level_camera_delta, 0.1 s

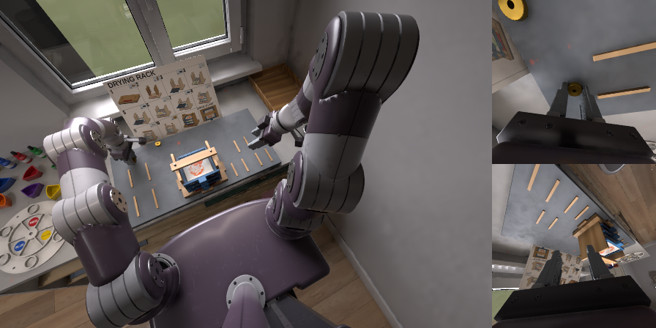R 30 558 391, -55 82 15, -25 0 -97, 48. L -512 753 419, -13 99 0, 3 0 -100, 25. Base. Camera 785, 0 88 47, 100 0 0

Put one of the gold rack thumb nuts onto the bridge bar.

R499500500 L500487500500500500498 B500500500
